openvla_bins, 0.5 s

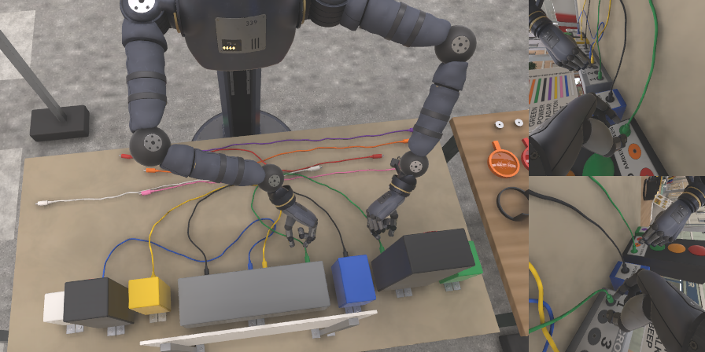R 97 188 1217, -10 94 33, 99 5 15, 12, tips 15 28 124, 15 66 125, 7 44 73, -10 40 66, -22 39 59. L 341 165 1236, 23 91 35, 97 -24 -1, 11, tips 15 -28 124, 15 -65 125, 7 -44 74, -10 -40 66, -22 -39 58. Base. Camera 1274, 2 -39 -92

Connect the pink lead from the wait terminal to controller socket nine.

52 88 124 120 160 188 29 128 128 128 128 128 128 128 127 129 128 128 128 128 128 128 146 83 128 118 98 73 29 128 128 128 128 128 128 128 128 128 128 128 128 128 128 128 128 128 128
